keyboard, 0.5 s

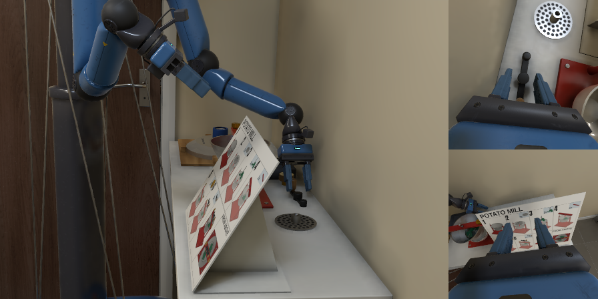R -41 174 1167, 77 64 7, 8 0 -100, 47. L 234 499 1496, 9 83 -56, -99 0 -17, 46. Base. Camera 537, 1 26 97, 100 -4 0

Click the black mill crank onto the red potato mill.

L> d2 f16 s7
